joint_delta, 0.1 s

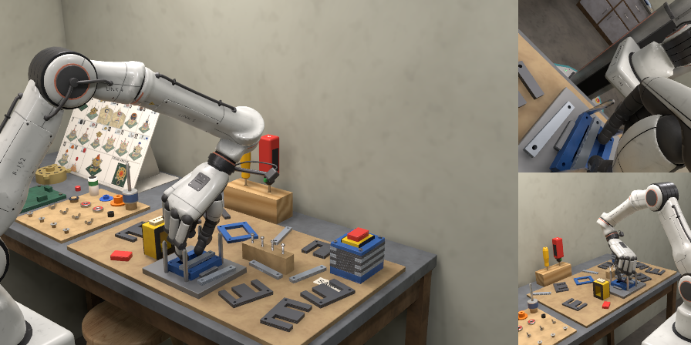R joints 17 29 90 -42 125 117, 490 -123 865, 1 24 -97, -100 4 0, 8, tips 22 46 175, 23 88 176, 9 61 100, -14 57 90, -30 56 81. Torso joints 407. Base. Camera -415 -1049 1496, 73 59 -33, 62 -78 -2

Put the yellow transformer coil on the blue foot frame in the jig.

R483492505481484548515t499490502i498509502m500500504r500500503l500500503 B500500500
